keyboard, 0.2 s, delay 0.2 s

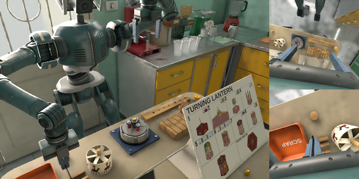R -236 577 467, 1 100 0, 83 0 55, 4. L 56 248 862, 0 100 0, 80 0 60, 110. Base. Camera 1456, 0 51 86, 100 -1 0

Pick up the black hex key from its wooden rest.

R> d19 r17 w19 k5 q5 l10 x4 L> a17 f12 s29 e5 x55
